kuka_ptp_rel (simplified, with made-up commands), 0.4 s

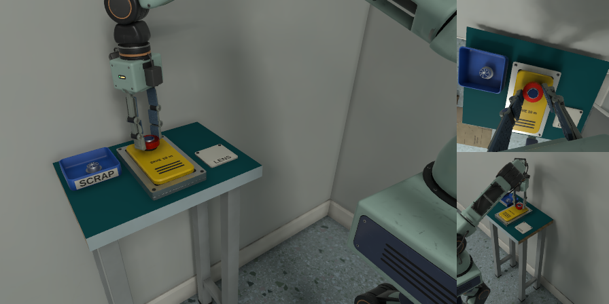R joints -4 61 46 69 -43 67 -163, 578 291 63, -1 0 -100, 56 -83 0, 47. Torso joints 306. Camera -88 455 406, 75 -43 -51, -50 -87 0

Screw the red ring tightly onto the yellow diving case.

PTP_REL {A1 -3.53, A2 -3.04, A3 -8.31, A4 0.48, A5 8.02, A6 -3.36, A7 40.22}
GRIP(40.3)
